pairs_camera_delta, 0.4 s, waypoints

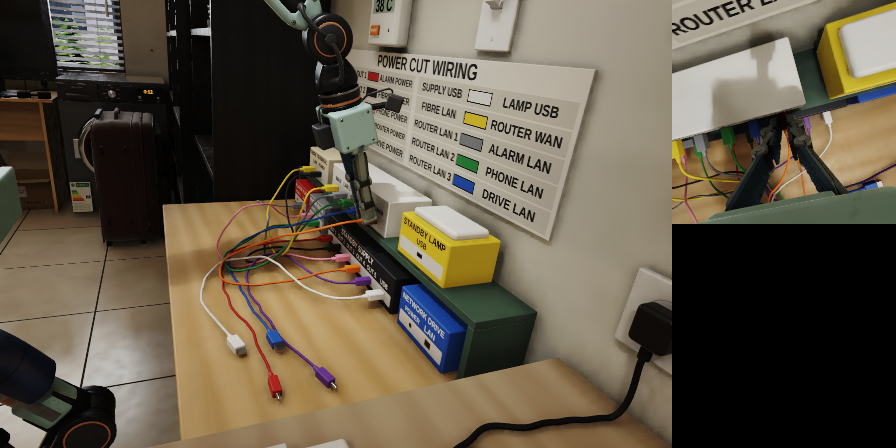R 50 -25 773, 22 86 46, 35 37 -86, 11. Camera 1129, 8 -93 -36

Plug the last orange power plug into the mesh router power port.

position x=-3 y=-1 z=-1 rotation rx=+0.1 ry=+0.1 rz=-0.2 grip=+14
